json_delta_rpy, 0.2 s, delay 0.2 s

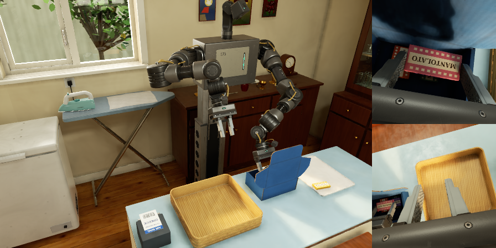R 615 -293 1230, 56 0 -83, 0 -100 0, 34. L 603 -18 938, 63 1 -78, 1 -100 0, 83. Base. Camera 1467 -809 1795, -83 32 -47, 37 93 -1

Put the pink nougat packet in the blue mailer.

{"left": {"position": {"x": 2.3, "y": -0.1, "z": -15.8}, "grip": 0.73}}
